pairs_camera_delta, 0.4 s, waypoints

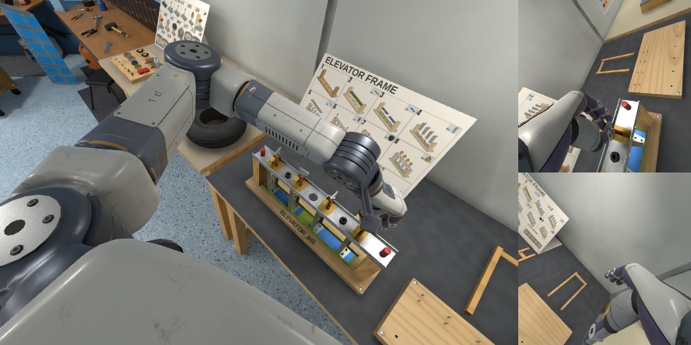R 580 134 84, 0 62 79, 56 -65 51, 96, tips 15 -12 123, 21 106 124, 4 106 125, -13 107 122, -28 104 102. L 253 115 518, -1 61 79, -100 -5 3, 7, tips 16 -36 124, 24 -63 126, 6 -54 125, -10 -40 66, -21 -39 59. Base. Camera 705, 0 -62 -79

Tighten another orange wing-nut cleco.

R: position x=+2 y=+1 z=+0 rotation rx=+0.0 ry=-0.1 rz=+0.1 | L: position x=+1 y=-1 z=+1 rotation rx=-0.7 ry=+18.4 rz=+23.7 grip=-7 thumb thumb_x=+1 thumb_y=-24 thumb_z=-10 index index_x=-2 index_y=+17 index_z=-6 middle middle_x=-1 middle_y=+13 middle_z=-7 ring ring_x=+0 ring_y=+0 ring_z=-4 little little_x=+1 little_y=-1 little_z=-4 | base forward=+0 left=+0 turn_left=+0.0
